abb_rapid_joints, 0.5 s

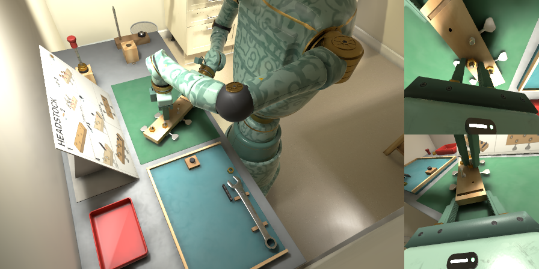R joints -5 36 -47 134 -16 -44 -124, 354 -64 25, 79 50 -34, 53 -85 0, 63. L joints 93 8 -101 84 116 -94 92, 465 -10 53, 0 1 -100, 23 97 1, 28. Torso joints 348. Base. Camera 642 603 751, -29 -54 -79, -90 42 5
T_ROB_R: MoveAbsJ [-4.9,36.3,-47.3,133.5,-15.6,-43.6,-124.5], vmax, fine, tool0;
T_ROB_R: g_MoveTo 62.9;
T_ROB_L: MoveAbsJ [92.7,7.9,-100.9,84.2,115.6,-94.2,91.6], vmax, fine, tool0;
T_ROB_L: g_MoveTo 28.1;
Set_torso [347.6];
Set_base [0.0,0.0,0.0];

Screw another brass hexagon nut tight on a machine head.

T_ROB_R: MoveAbsJ [-4.9,36.3,-47.4,133.5,-15.7,-43.5,-124.5], vmax, fine, tool0;
T_ROB_R: g_MoveTo 52.9;
T_ROB_L: MoveAbsJ [92.4,8.2,-100.6,84.4,115.5,-94.2,90.5], vmax, fine, tool0;
T_ROB_L: g_MoveTo 0.1;
